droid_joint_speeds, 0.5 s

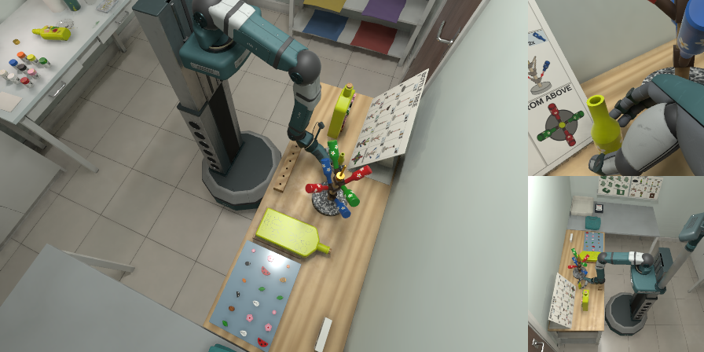R joints 8 96 92 -68 65, 588 -41 47, 64 46 -62, 58 -82 0, 50, tips 15 14 125, 21 79 125, 5 79 125. Torso joints 858. Base. Camera 578 -659 1163, -21 34 -91, 91 42 -6

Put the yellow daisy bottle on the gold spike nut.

[0.00, 0.01, -0.01, 0.01, 0.00, 0.59, 0.000, 0.013, 0.000, 0.000, -0.012, 0.000, 0.000, -0.010, -0.001, 0.000, 0.000, 0.000, 0.000]
